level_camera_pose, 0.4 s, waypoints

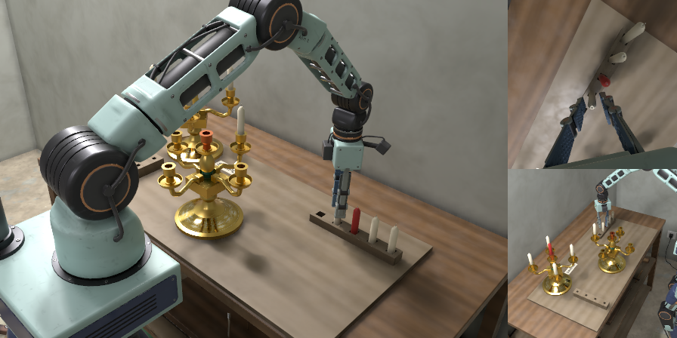R 212 725 1053, 0 100 0, 2 0 -100, 35. Base. Camera 1613, 1 51 86, 100 -1 0
R553681513500600500502500400035 B500500500

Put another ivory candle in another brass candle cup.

R553684513500600500502500400035
